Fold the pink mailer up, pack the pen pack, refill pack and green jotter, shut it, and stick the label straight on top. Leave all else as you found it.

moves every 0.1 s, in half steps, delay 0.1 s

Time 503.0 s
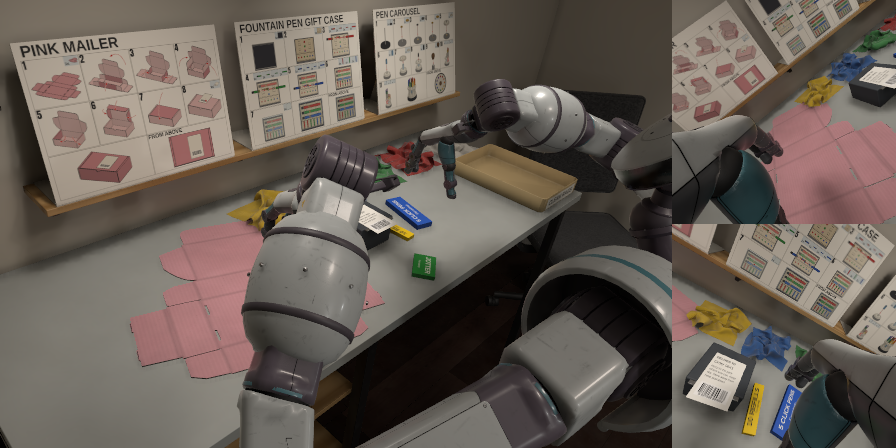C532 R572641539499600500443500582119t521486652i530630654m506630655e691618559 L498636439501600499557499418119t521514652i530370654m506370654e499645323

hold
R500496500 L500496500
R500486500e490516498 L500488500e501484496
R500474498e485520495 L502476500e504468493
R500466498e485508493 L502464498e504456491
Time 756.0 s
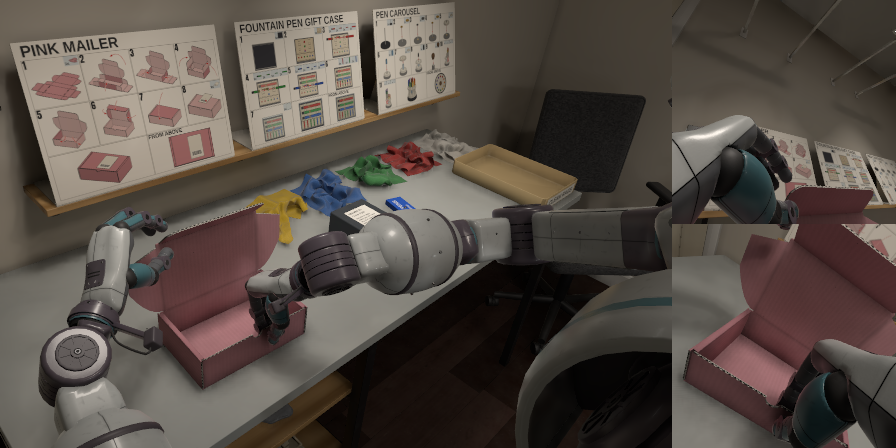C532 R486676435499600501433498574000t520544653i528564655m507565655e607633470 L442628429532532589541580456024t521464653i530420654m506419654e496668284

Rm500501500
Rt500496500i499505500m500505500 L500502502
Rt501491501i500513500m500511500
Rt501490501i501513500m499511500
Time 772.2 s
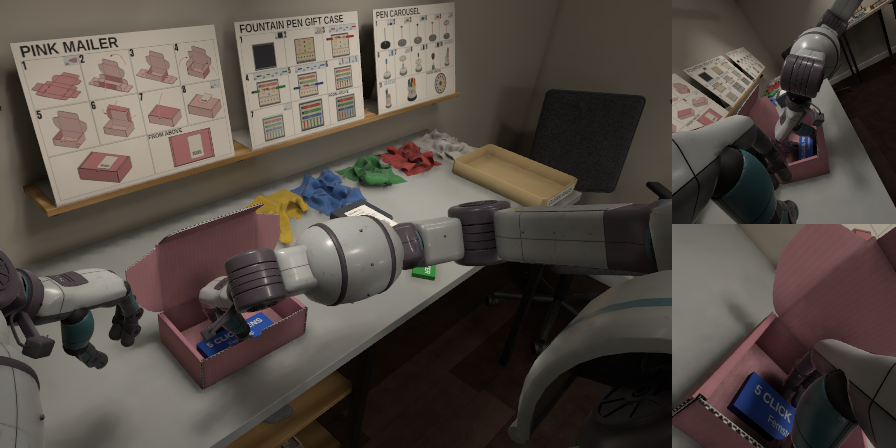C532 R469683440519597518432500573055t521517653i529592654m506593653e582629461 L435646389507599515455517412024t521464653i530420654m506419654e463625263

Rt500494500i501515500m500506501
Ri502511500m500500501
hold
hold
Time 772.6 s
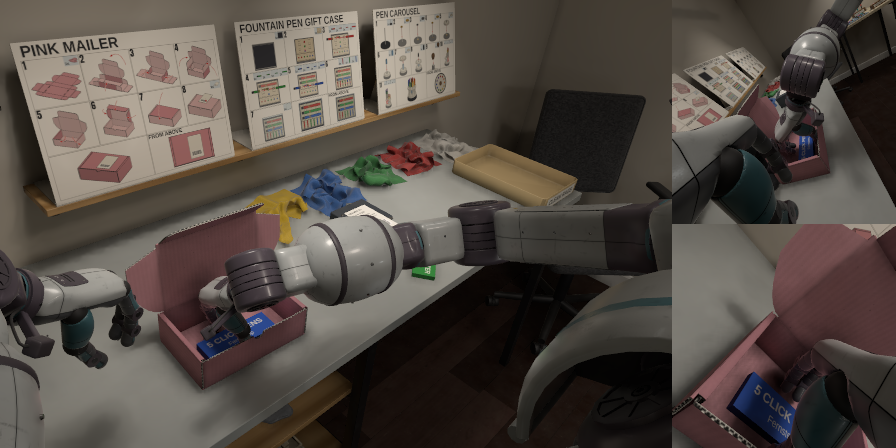C532 R469683440519597518432500573070t521513653i530605654m506601655e582629461 L435646389507599515455517412024t521464653i530420654m506419654e463625263

Ri501504501
Ri501502501
hold
R500500500t500503500i500498500m500498500
R502470498t500507500i500493500m500495500
R502432498t500510500i500489500m500492500
R502410498t500511500i500488500m500490500e489462516
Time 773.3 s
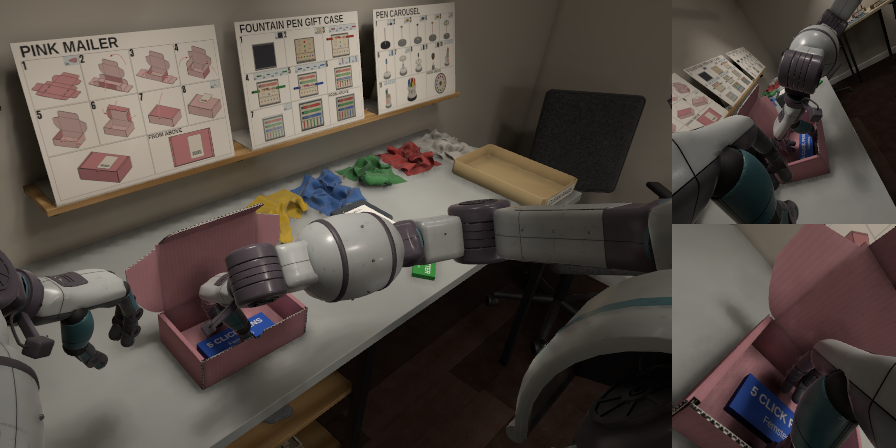C532 R469679440519597518432500573062t522517653i530601655m506598655e582629462 L435646389508599515455517412024t521464653i530420654m506419654e463625263

R508412500500498498500t500509500i500490500m500495500e494458521
R523422515500490498500t500502500i500495500m500495500e518460532
R543436531500480498500t500502500i500497500m500498500e549466547
R560460545502472500500e582472556
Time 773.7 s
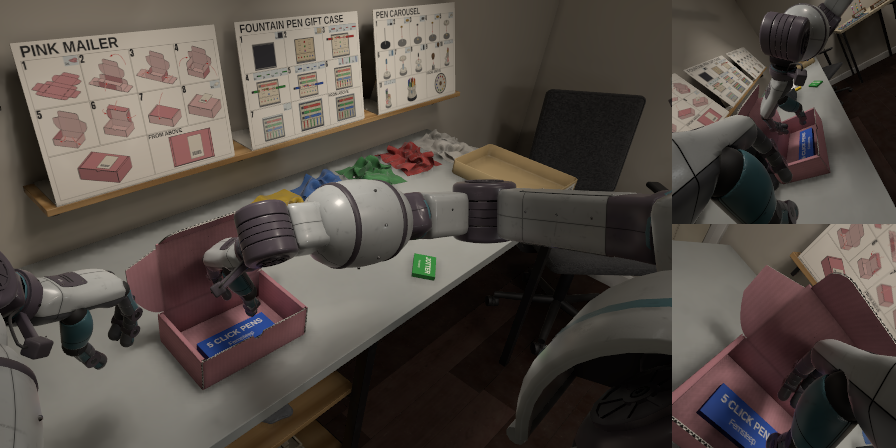C532 R474659443518596520426499567043t522526653i530589655m506589655e586619470 L435646389508599515455517412024t521464653i530420654m506419654e463625263

R574484556502466498500t500507499i500494499m500497499e608478559
R579496561502464498500t500501500i500499500m500499500e621478556
R577500561502464500500e627476549
R578500559502464500500m500501500e630472541
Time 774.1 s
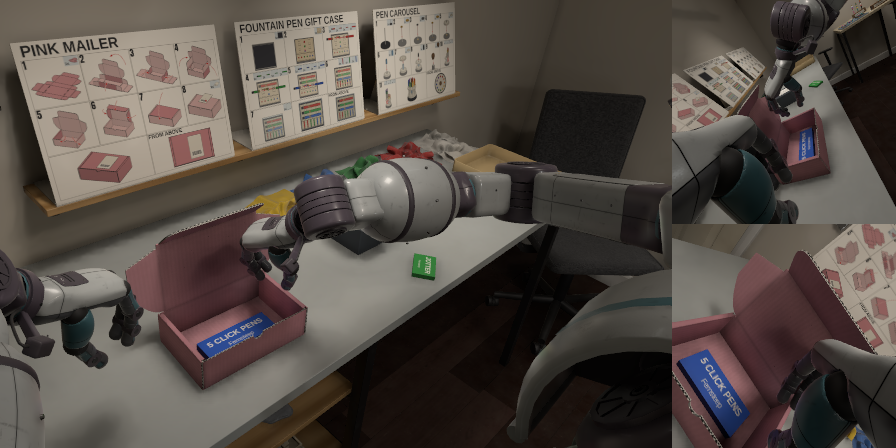C532 R490657456511596527411497546038t522529653i530587654m506587654e611614482 L435646389507599515455517412024t521464653i530420654m506419654e463625263

R578498559502462498500
R579500561502462498500
R581500564500464500500
R584500568500462500500e639454510
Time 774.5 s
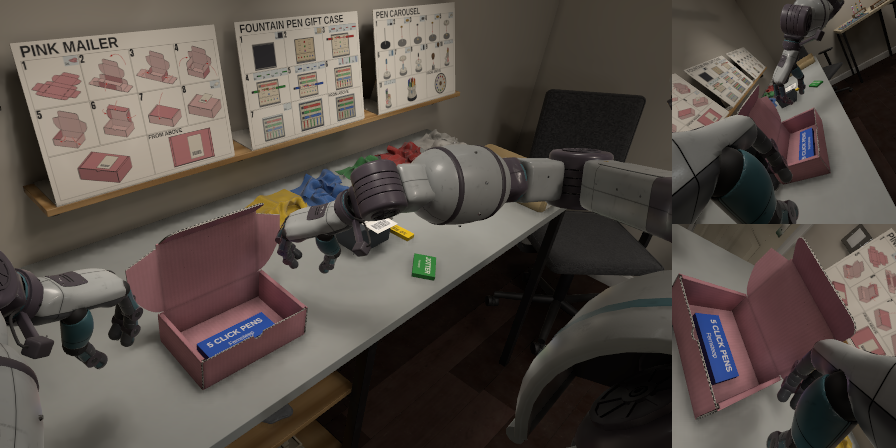C532 R504656467505595532403497523040t522528653i530588655m506588654e632609487 L435646389507599515455517412024t521464653i530420654m506419654e463625263

R587500575502460500500e638444504
R590500580502460500500e634444495
R591502584502462500500e625446487
R592500590502462500500e612444480
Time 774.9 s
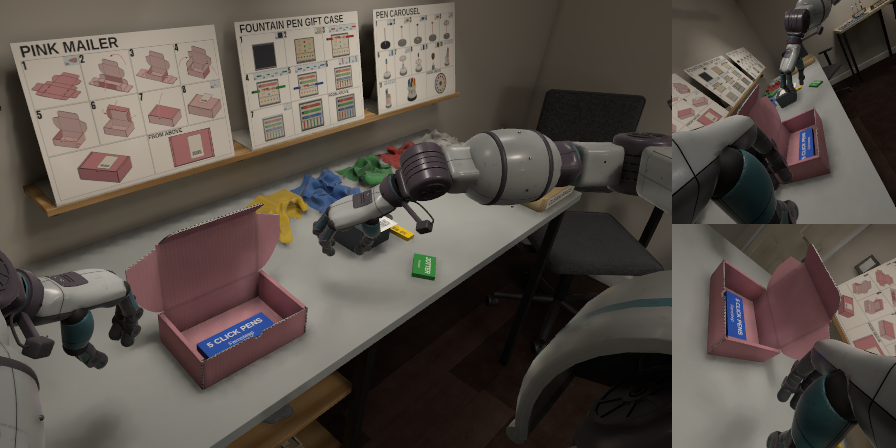C532 R523656483495594534400497493040t522527653i530588655m506588654e661598487 L435646389508599515455517412024t521464653i530420654m506419654e463626263

R591502594502464500500
R585502593500466500500
R580504588500468500500
R578500586502468500500
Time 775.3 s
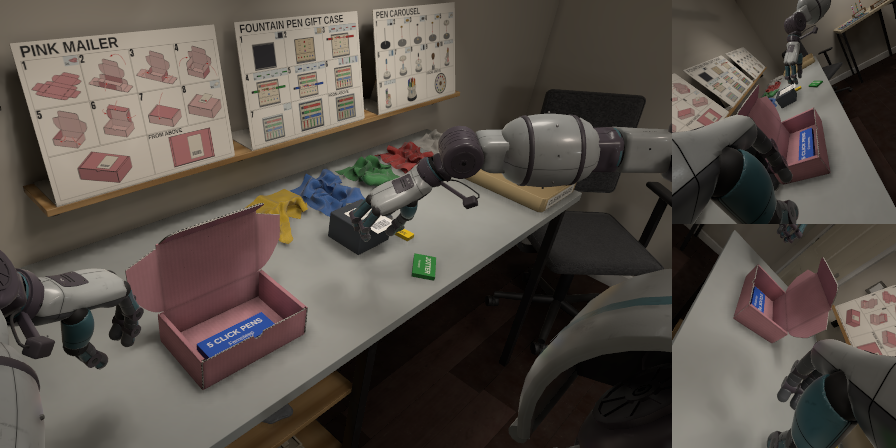C532 R543656505484593534407498463040t522527653i530588655m506588654e685586482 L435646389507599515455517412024t521464653i530420654m506419654e463625263

R578502586502468500500
R580502588502468498500
R585502593502466498500
R586506596504464499500e509498496
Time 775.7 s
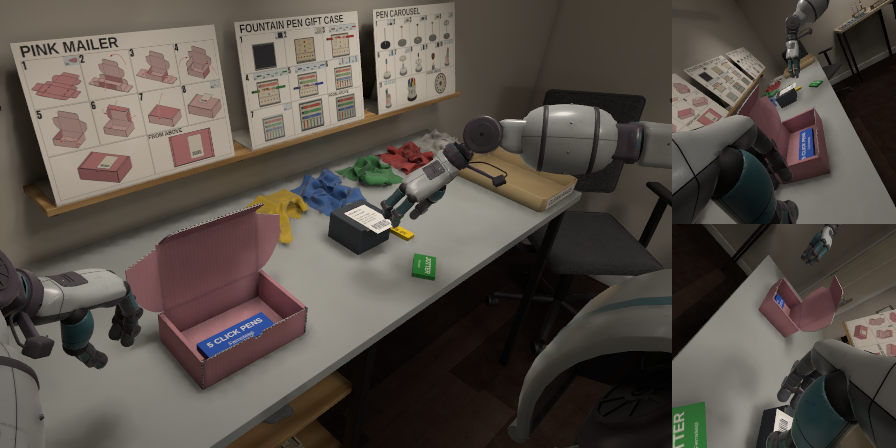C532 R560656523476592531419498441040t522527653i530588655m506588654e693585478 L435646389507599515455517412024t521464653i530420654m506419654e463625263

R582512595504466499500e495500503
R560526584502472498500
R524554560500484498500
R499560536501494496500
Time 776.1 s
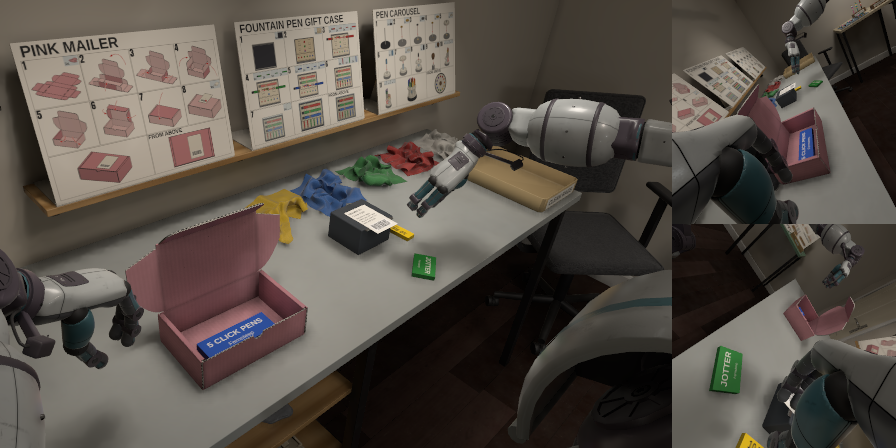C532 R572662540469591527433499426040t522527653i530588655m506588654e689587480 L435646389507599515455517412024t521464653i530420654m506419654e463625263

R492536517
R497508504
hold
hold
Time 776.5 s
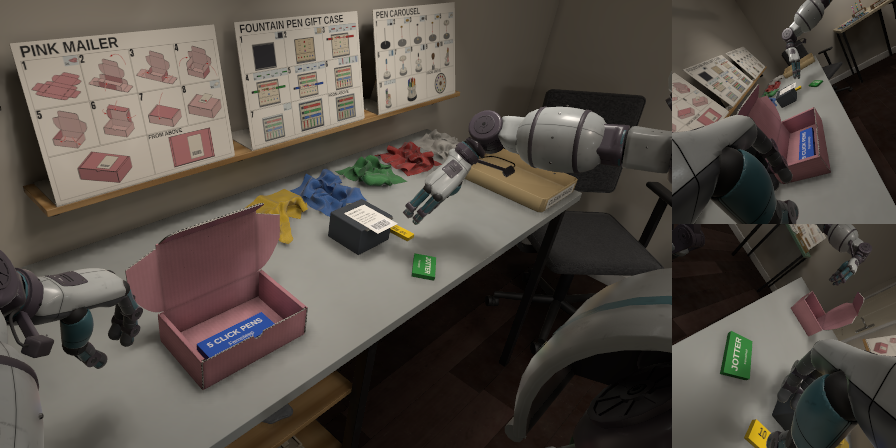C532 R571666542470592527433500425040t522527653i530588655m506588654e686590481 L435646389507599515455517412024t521464653i530420654m506419654e463625263

hold
hold
R500502502
R500500502
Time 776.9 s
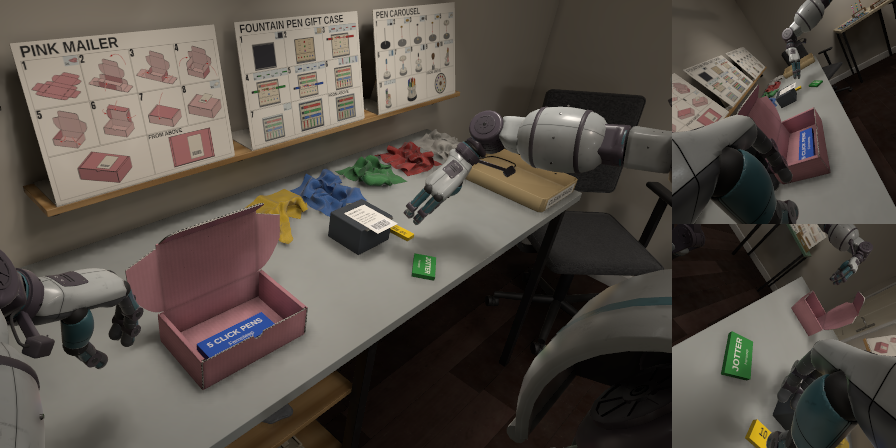C532 R572666542470592527433500425040t522527653i530588655m506588654e686589481 L435646389507599515455517412024t521464653i530420654m506419654e463625263

hold
hold
hold
R498534502505504507500t500498500i500503500m500502500
R493564503510508510500
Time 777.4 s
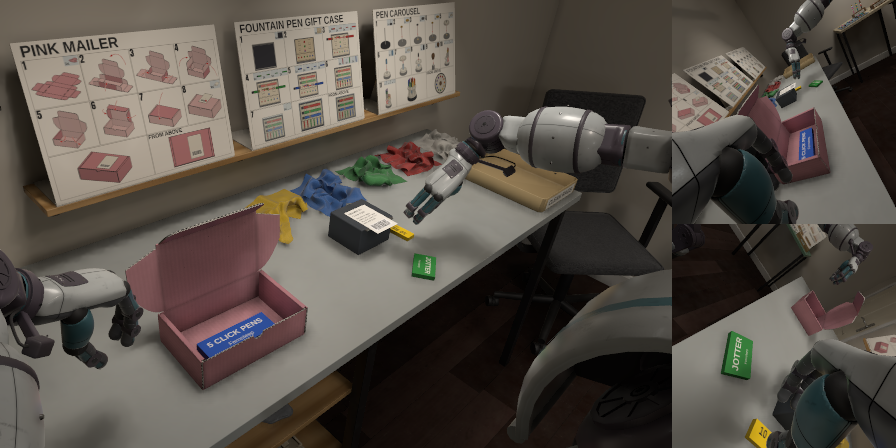C532 R572666542470592527433500425040t522527653i530588655m506588654e686590481 L435646389507599515455517412024t521464653i530420654m506419654e463625263

R490570508509506508500i500502500
R485554515e478520506
R482546517
R485538515
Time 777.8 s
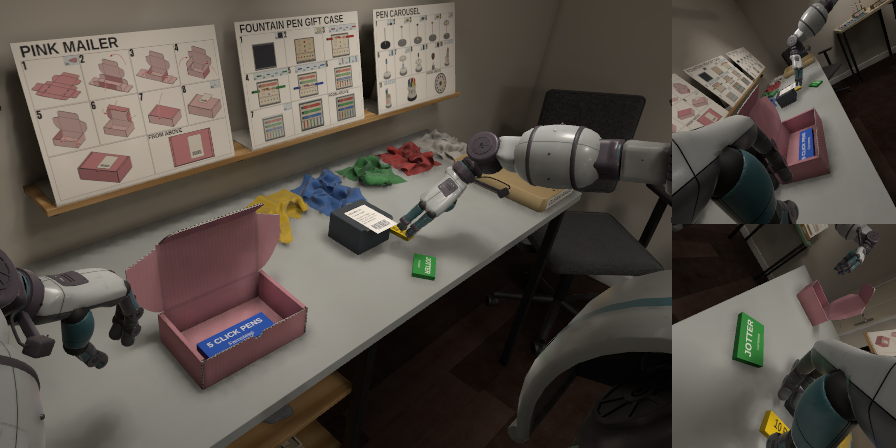C532 R569680545467589532430500428044t521526653i530590655m506590654e683596481 L435646389507599515455517412024t521464653i530420654m506419654e463626263

R490524508
hold
hold
hold
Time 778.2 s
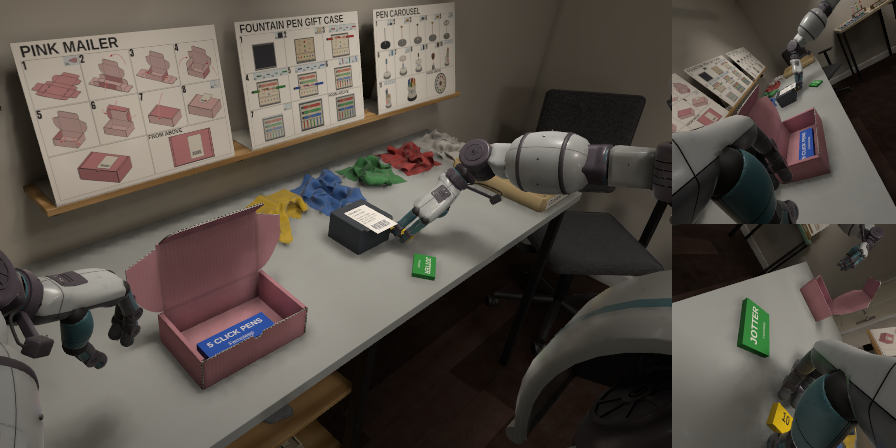C532 R567684546466588532431500428044t521526653i530590654m506590654e681597482 L435646389507599515455517412024t521464653i530420654m506419654e463625263

R500504500t500502500i500499500m500499500
R500502500t500505500i500496500m500496500
Rt500505500
Rt500505500i500496500m500496500
Rt500504500i500495500m500496500
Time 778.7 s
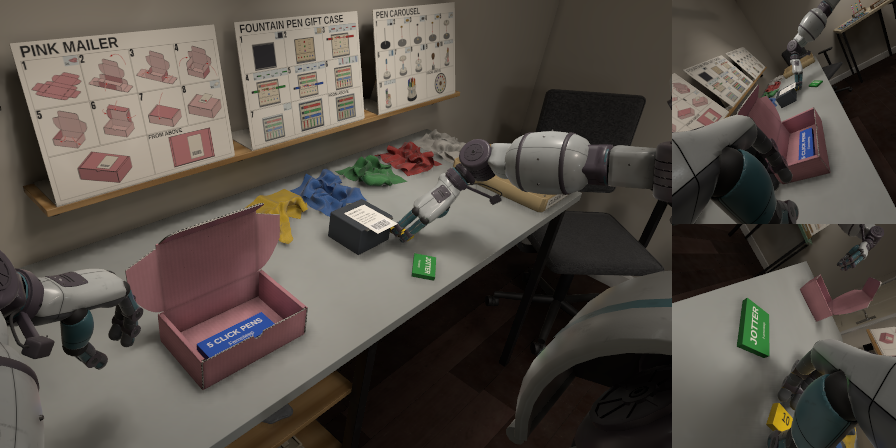C532 R567684546466588532430500428036t522530653i530588654m506586654e681597482 L435646389507599515455517412024t521464653i530420654m506419654e463625263

Rt500504500m500496500
Rt500504500i500495500m500496500
Rt500504500i500495500m500496500
Rt500504500i500495500m500496500
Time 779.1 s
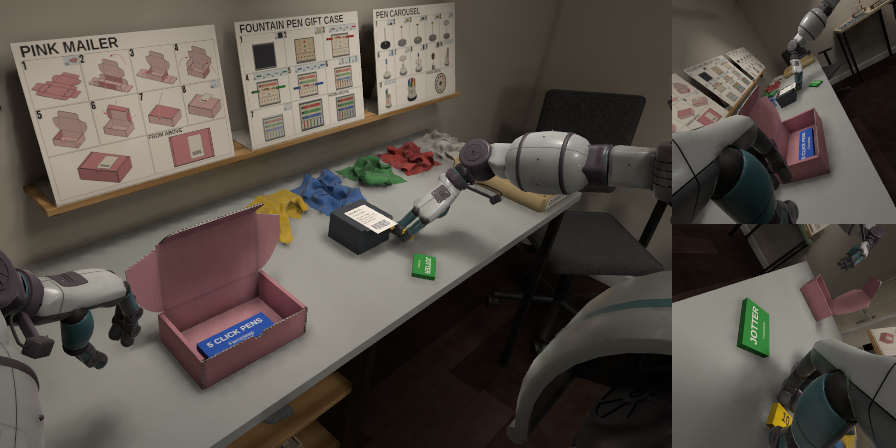C532 R567684546466588533430500428027t522535653i529583655m506581654e681597482 L435646389507599515455517412024t521464653i530420654m506419654e463625263

Rt499501500i501497500m500496500
Rt500499500i501499500m500496500
Rm500496500
R502500500t500504499i500496499m499500500
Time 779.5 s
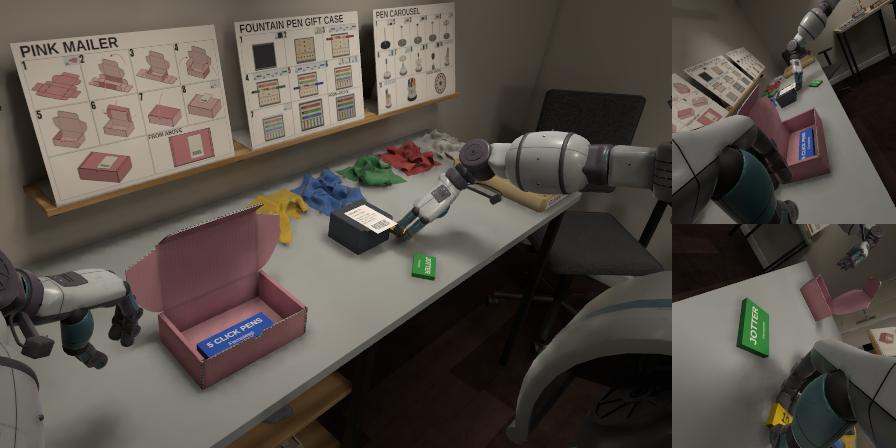C532 R567683546466588533430500428024t521535654i530582655m506578654e681597482 L435646389507599515455517412024t521464653i530420654m506419654e463625263

R505482497t500508498i500494498m500499499
R510460492
R523432478t501506499i500496499
R532414466i500498500
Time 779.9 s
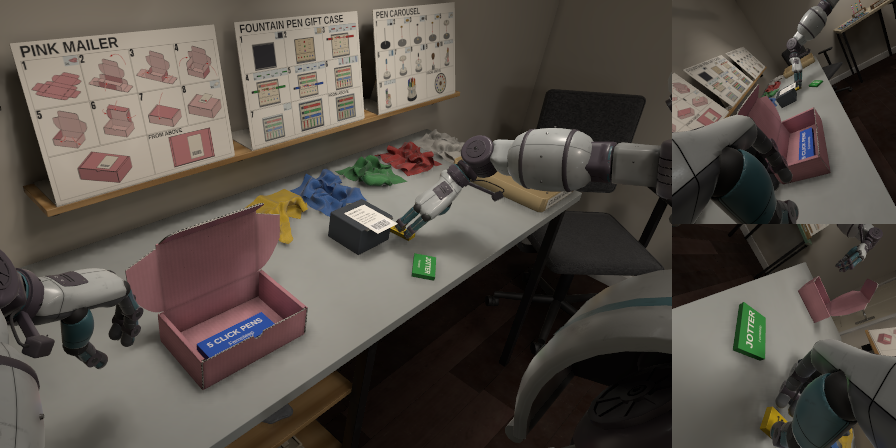C532 R568678545467588533430500428014t522542652i530576653m506576654e686593480 L435646389507599515455517412024t521464653i530420654m506419654e463626263

R532408456500504500500t500495502i500503502m500500501
R521416447498506500500t499498502i500500502m500497501e558448477
R489436436498514502500t499501501i500497501m500496501e542458482
R456460426498522502500t500505500i500493500m500495500
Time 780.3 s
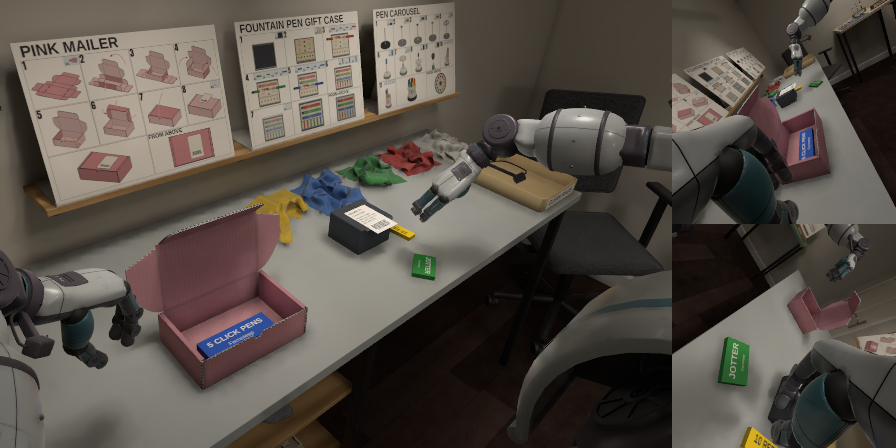C532 R574659535468588535427501431016t521540654i530577655m506575655e698582476 L435646389507599515455517412024t521464653i530420654m506419654e463625263

R433484421498526500500t500506500i500493500m500494500
R424494423500528500500t500505500i500493500m500494500
R422500425500530500500t500505500i500493500m500494500
R424502425500530502500t500505499i500495499
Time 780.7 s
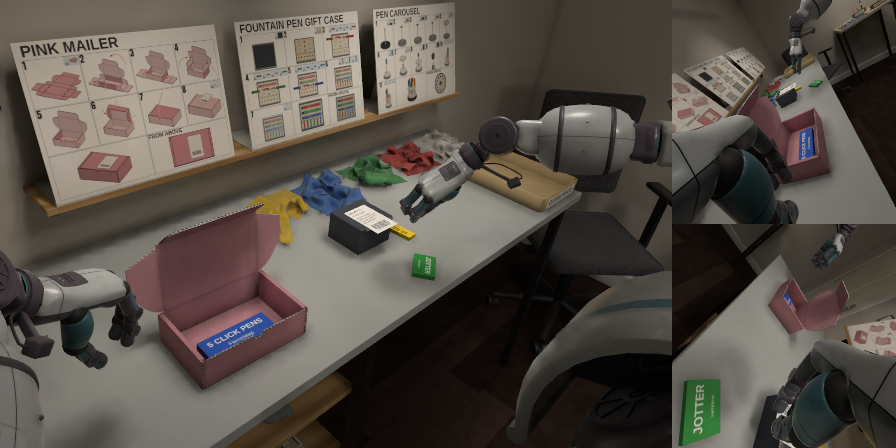C532 R562655520475589539416501445003t521546654i530569655m506568655e698582476 L435646389507599515455517412024t521464653i530420654m506419654e463626263

R424502425500528502500i500495498m500498499
R423500427500528500500t501510497i500492497m500496498e448520524
R421502426500528500500t501512496i499491497m500496498e435526525
R419502426502530502500t500504499i499496499m500499500
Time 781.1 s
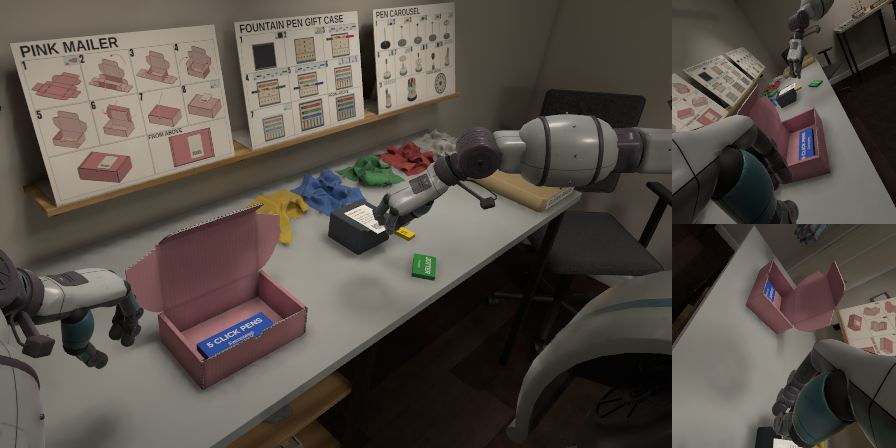C532 R544656503486589544405501468000t521551653i530564655m506563654e685588482 L435646389507599515455517412024t521464653i530420654m506419654e463625263

R420502424502530502500t500501499i500498499m500501500
R422502425502530500500
R419502426502532500500e388552520
R417502428500534498500
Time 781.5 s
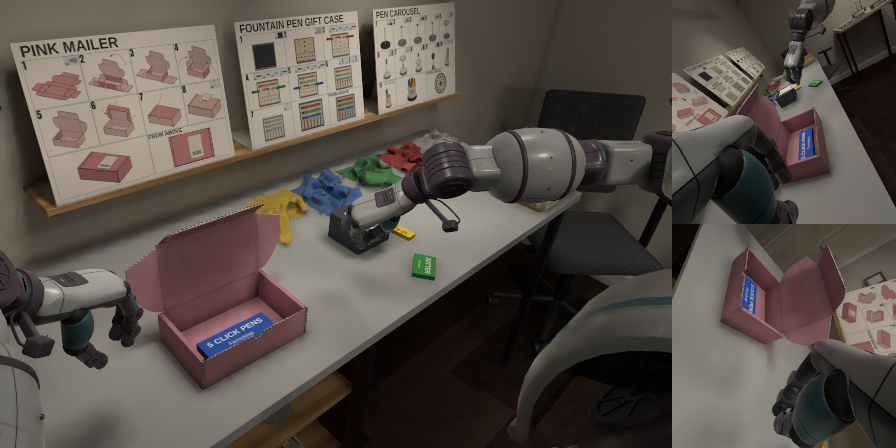C532 R529656488494588546401500487000t521550653i530564655m506563653e670596485 L435646389507599515455517412024t521464653i530420654m506419654e463625263

R417502430500534498500
R417502430502534498500
R417502430502534498500e351548488
R415500429502536498500e345540478
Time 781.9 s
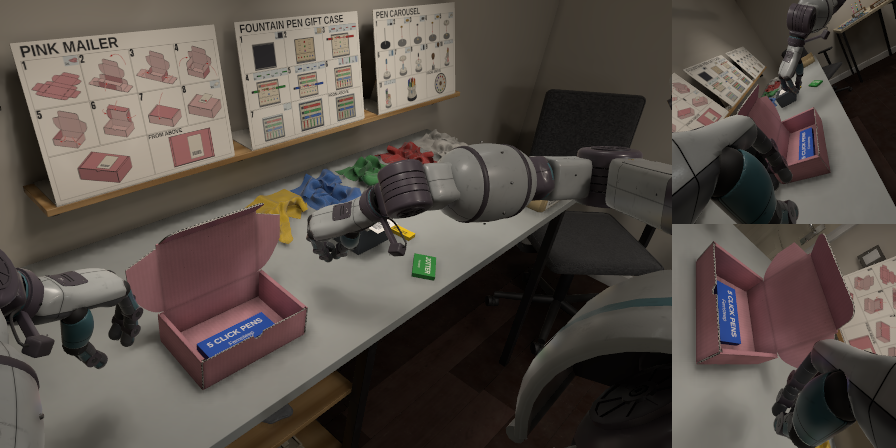C532 R511656473506589546401500513000t521550652i530564655m506563653e642608487 L435646389507599515455517412024t521464653i530420654m506419654e463625263

R414502431502536498500e344536466
R414504431502536498500t501503500e346534456
R414502431502536498500e350528446
R414502431502538498500e354524437
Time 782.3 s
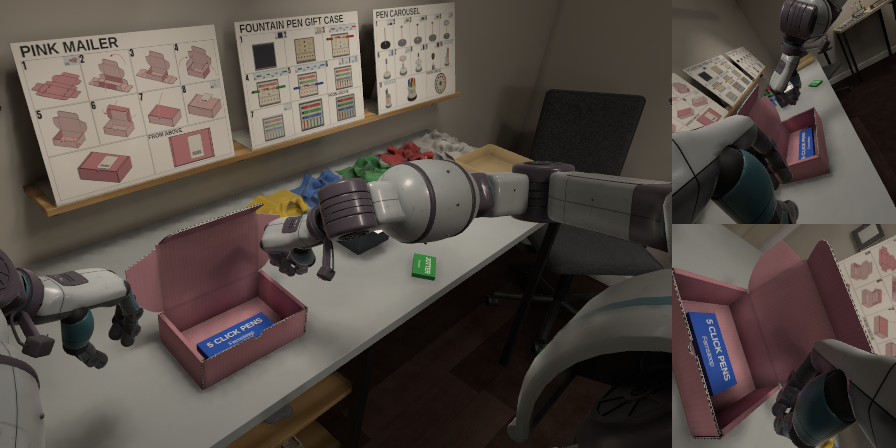C532 R491656456519589542409500542000t521550653i530564655m506563653e602617477 L435646389507599515455517412024t521464653i530420654m506419654e463625263

R414500431502538498500i499497499e360516428
R416504432502536498500e367512421
R423510439502532498500e384510421
R433522447500528498500t501502499i500497499e405512425
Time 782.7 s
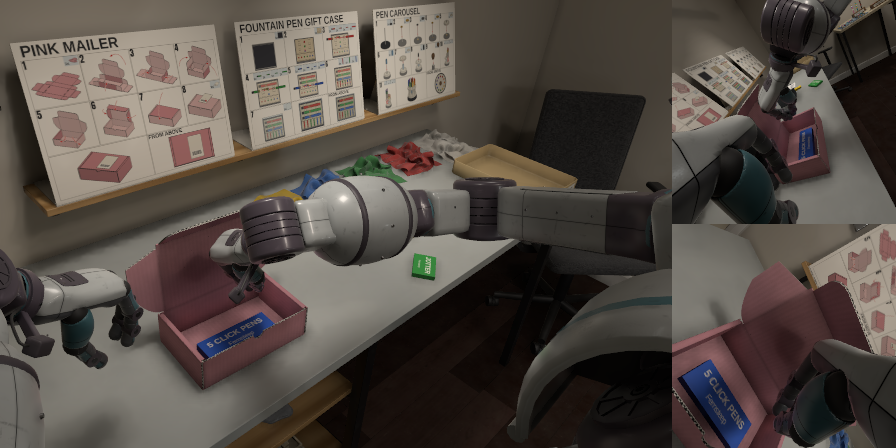C532 R473656441530588535424500565000t521550653i530565655m506564654e573620461 L435646389507599515455517412024t521464653i530420654m506419654e463625263

R458520465500518498500
hold
Ri500498499
R504500503
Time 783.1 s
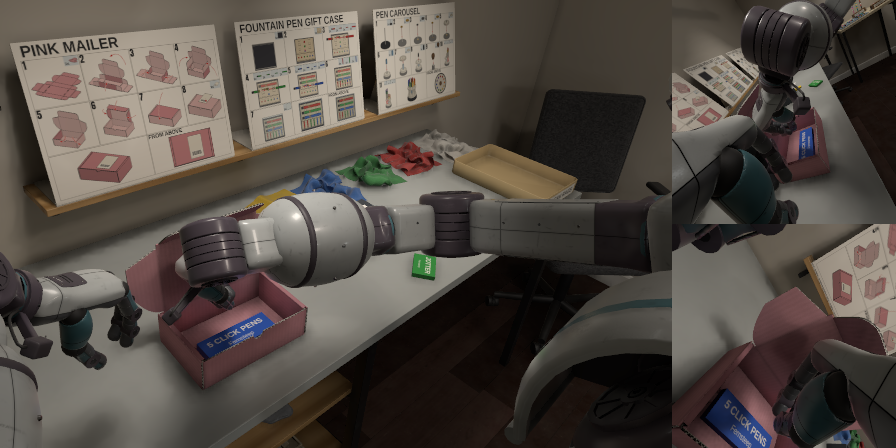C532 R466659435535588532432501573000t521550653i530565655m506564654e566621454 L435646389508599515455517412024t521464653i530420654m506419654e463625263

hold
R498502500500500500500
hold
R498500498
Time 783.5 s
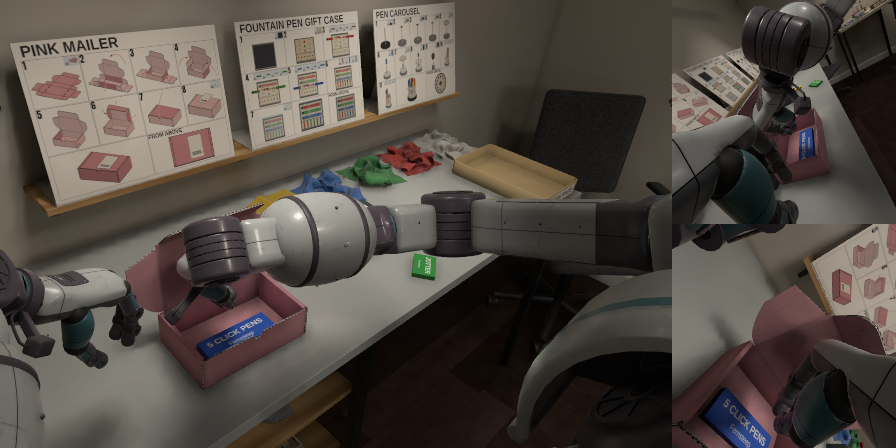C532 R466659435535588532432500573000t521550653i530565654m506564654e566621454 L435646389507599515455517412024t521464653i530420654m506419654e463625263

hold
R500500500
hold
hold
R535500528500484500500t500501500i500499500m500501501
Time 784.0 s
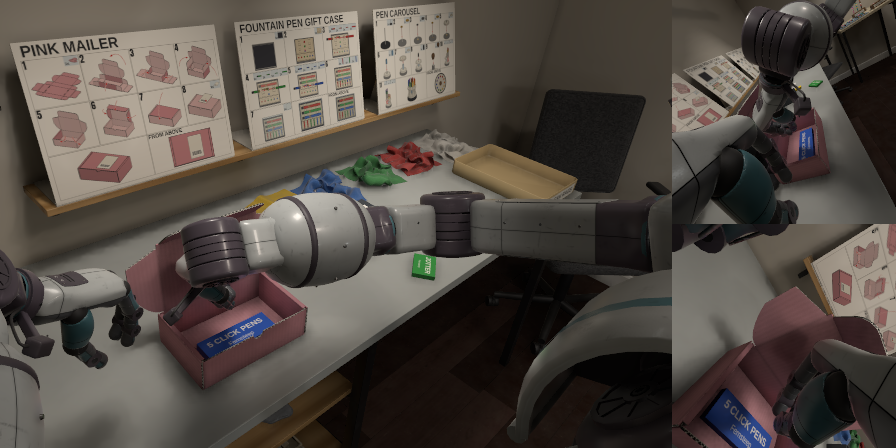C532 R466659435535588532432500573000t521550653i530565654m506564654e566621454 L435646389507599515455517412024t521464653i530420654m506419654e463625263

R569498553500470500500t500493501i500507501m500509502
R588496567498464500500t500482501i500519502m500515501e623490589
R588494567498462500500t501479500i500519500m500520500e628482582
R584496567498464500500i500516499m500515499e634480575
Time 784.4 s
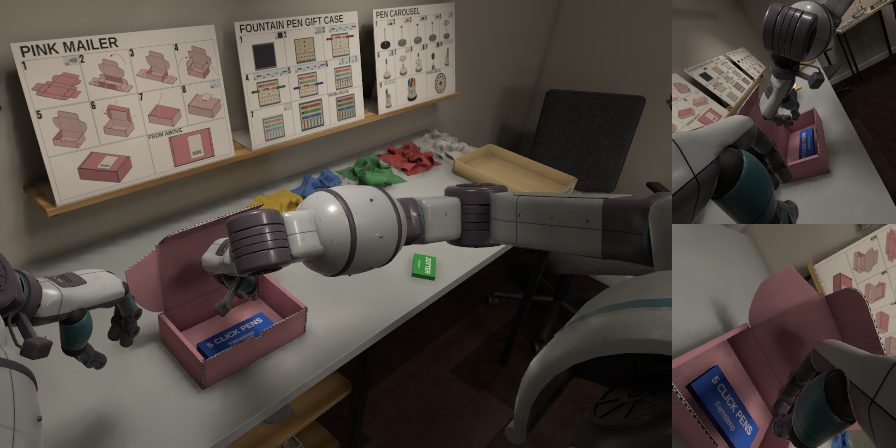C532 R480658446527588539417500556017t521539654i530577656m506575655e589620471 L435646389507599515455517412024t521464653i530420654m506419654e463625263

R583498564498464500500m500510500e638478563
R583498564496464499500t500497500e644474556
R585496565496464499500e648466547
R586498567498464500500e650462537
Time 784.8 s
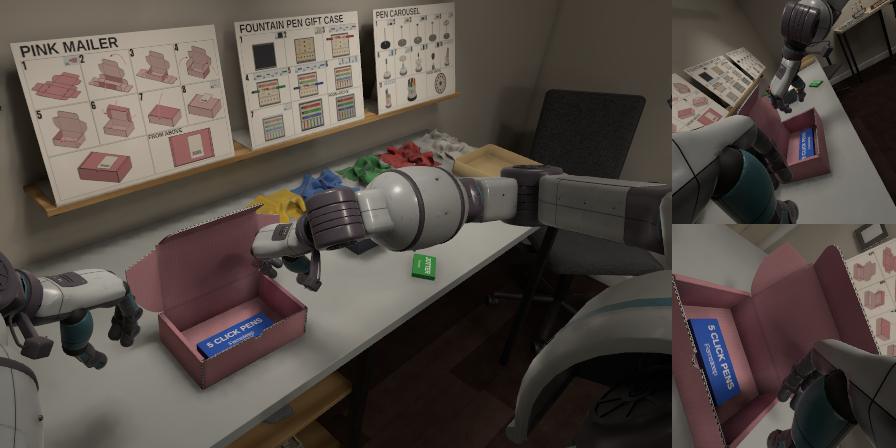C532 R494657459517588545406500535039t522528653i530588655m506587654e612616481 L435646389507599515455517412024t521464653i530420654m506419654e463625263

R586494569498462500500e654456528
R587496571496462499500e656448518
R590496576498462500500
R591498582498462500500
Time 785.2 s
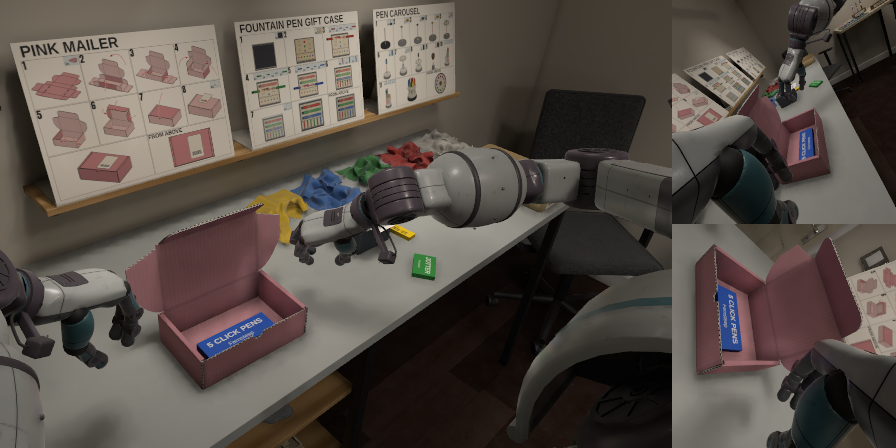C532 R512657474504588547400501507041t522527653i530588655m506588655e644606487 L435646389508599515455517412024t521464653i530420654m506419654e463625263

R595500585496462501500
R594498589496464501500
R593498591498464502500
R586500585498466500500e591440476
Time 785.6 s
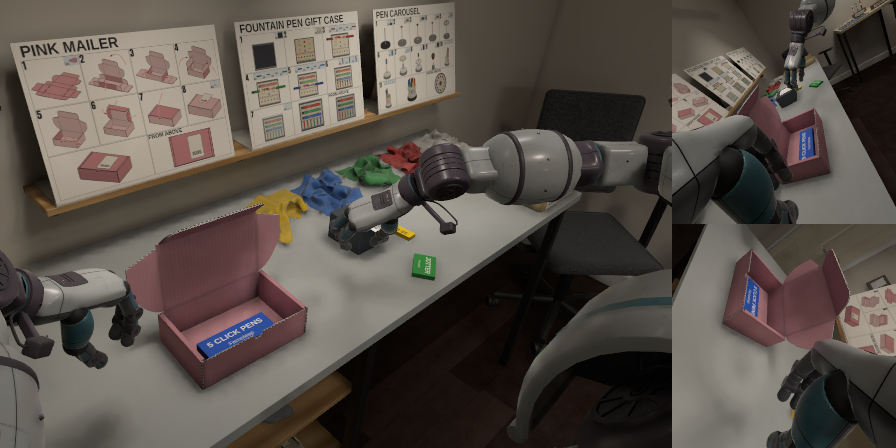C532 R532656491491588546402501479041t522527653i530588655m506588655e674594485 L435646389507599515455517412024t521464653i530420654m506419654e463625263

R579500580498470500500e568446479
R574498579498472502500
R572502576498472500500
R572500576498472500500
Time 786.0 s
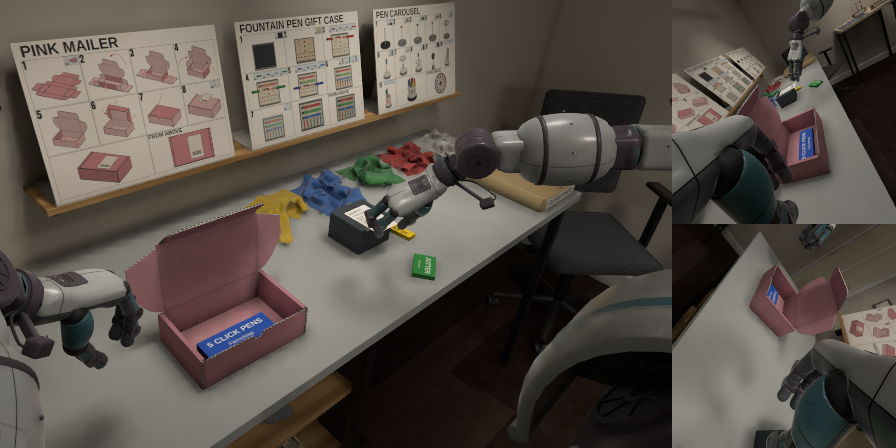C532 R549656508480588543410501456041t522527653i530588655m506588655e691583480 L435646389508599515455517412024t521464653i530420654m506419654e463625263

R576500579498470500500
R581500582498468500500
R582504586500468500500
R577514590500468500500e491504504
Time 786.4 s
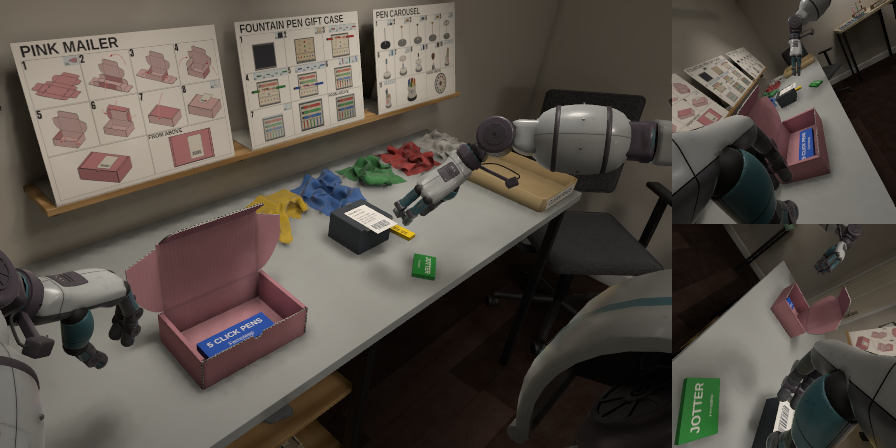C532 R565656525470588536423500437041t522527653i530588655m506588655e697582476 L435646389507599515455517412024t521464653i530420654m506419654e463625263

R548536575498476498500
R507558555500488498500
R490554529500496498500
R492524511
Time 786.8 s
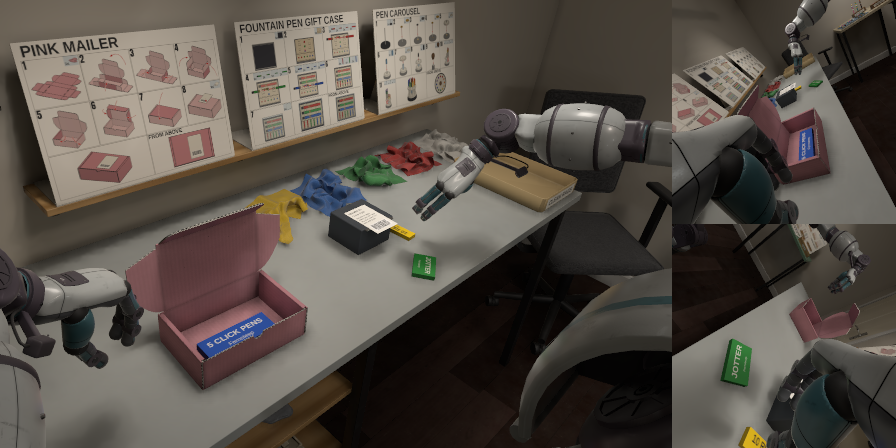C532 R575663540464588530435499424041t522527653i530588655m506588655e692585479 L435646389507599515455517412024t521464653i530420654m506419654e463625263

hold
hold
hold
hold
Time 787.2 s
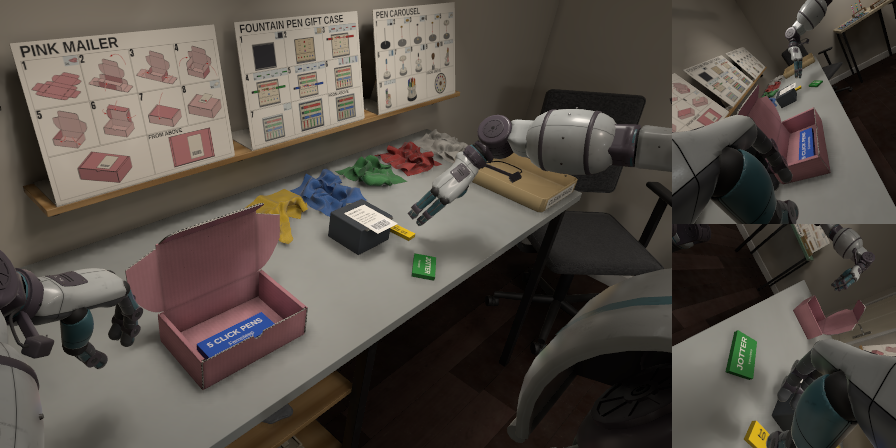C532 R574666541464588530435500424041t522527653i530588655m506588655e690587479 L435646389507599515455517412024t521464653i530420654m506419654e463625263

R500500502
R502500502
hold
hold
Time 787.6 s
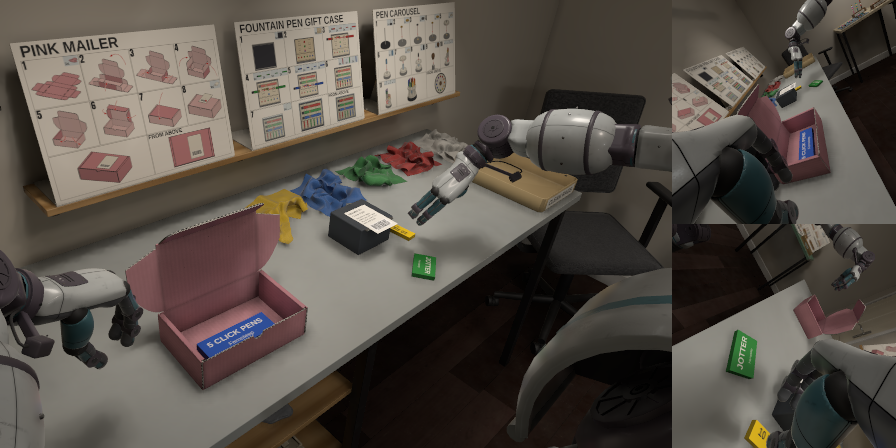C532 R574666542464588530435500424041t522527653i530588655m506588655e690587479 L435646389507599515455517412024t521464653i530420654m506419654e463625263

hold
R488530510497502495500t500502500i500499500m500499500
R476560517495506493500t500503500
R472568517495506495500t500506499i500497499m500498499
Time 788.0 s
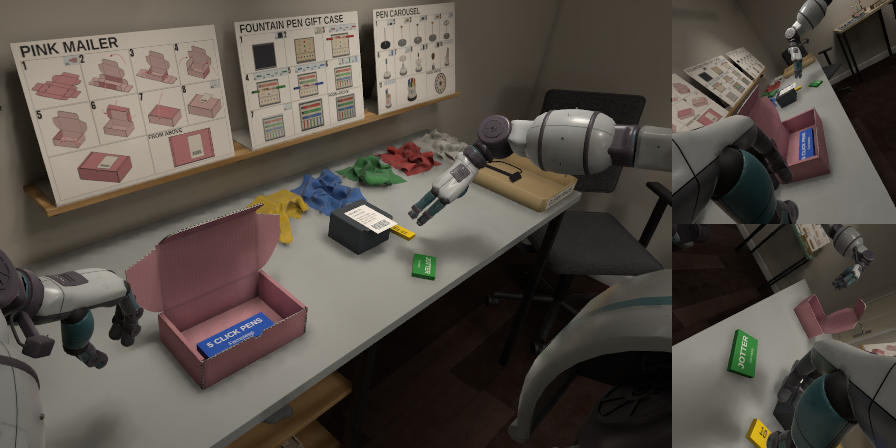C532 R573670543466589529435500424039t522528653i530588655m506588655e685590481 L435646389507599515455517412024t521464653i530420654m506419654e463625263

R478556516496504497500t500501500i500499500m500499500e461522512
R485546513t500503500i500498500m500499500
R487536512t500506499i500496500m500498500
R492522507t500498500i499500500m499500500
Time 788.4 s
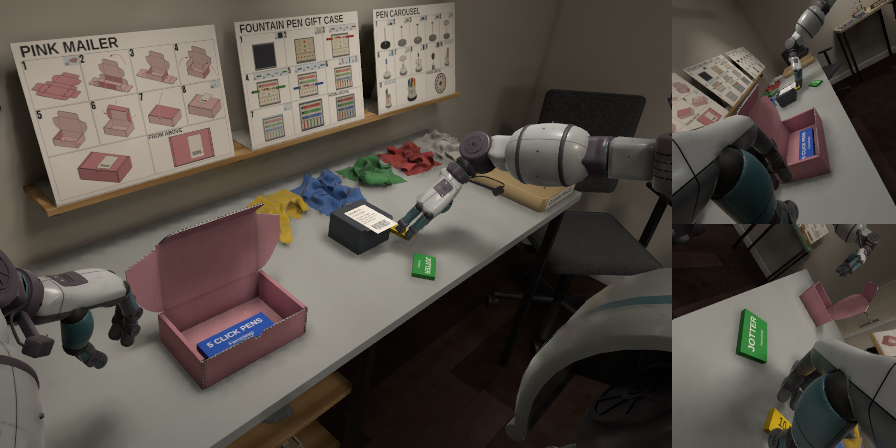C532 R568682546469591528433500426035t522531653i530586654m506586654e679594483 L435646389507599515455517412024t521464653i530420654m506419654e463625263

Ri500501500m500501500
Ri500503501m500501500
hold
Rt500501500i500501501m500498500
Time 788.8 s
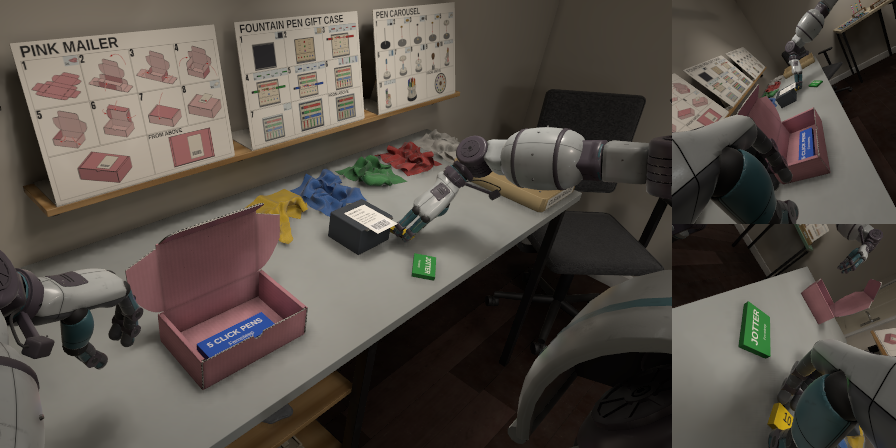C532 R568684547469591528433499426035t521530653i530584654m506586654e677596483 L435646389507599515455517412024t521464653i530420654m506419654e463625263

Rt500505500i500497500m500495500
Ri500496500
Ri500495500m500495500
Rt500503500m500495500
Rt500503500i500495500m500495500
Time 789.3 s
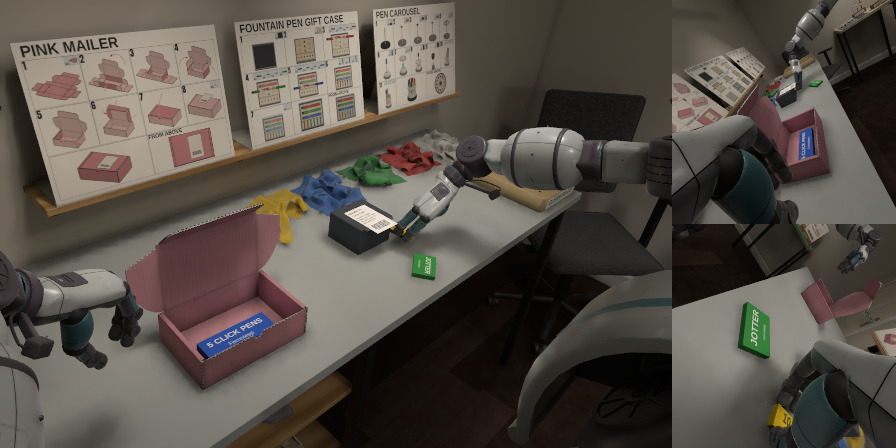C532 R567684546468591528433499426027t522534653i529582655m506581654e677596483 L435646389507599515455517412024t521464653i530420654m506419654e463625263

Rt500498500i501500500m500495500
Rm500495500
Rt500501500i500497499m500501500
Rt500506499i500494499m500500499
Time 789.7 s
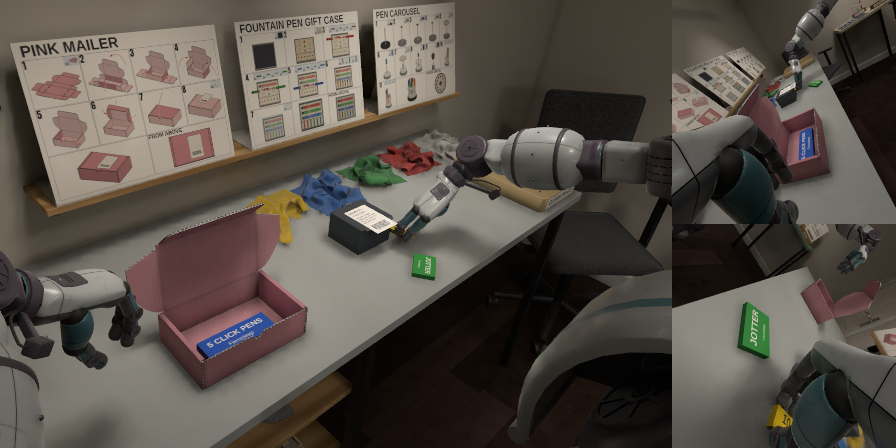C532 R567684546468591528433499426025t521533653i530581655m506575655e677596483 L435646389507599515455517412024t521464653i530420654m506419654e463625263

Rt501511498i500492498m500499499
Rt501511498i500491498m500497499
hold
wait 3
R518506493
